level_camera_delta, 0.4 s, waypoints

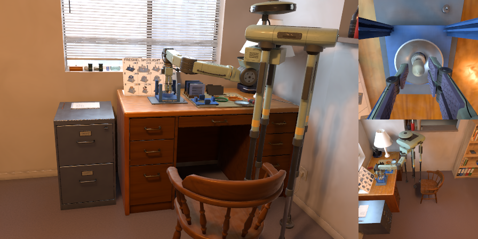R -64 475 2227, 0 100 0, 26 0 -97, 36. Base. Camera 576, 1 31 95, 100 -5 0

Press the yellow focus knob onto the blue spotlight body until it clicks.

R501493499 B500500500
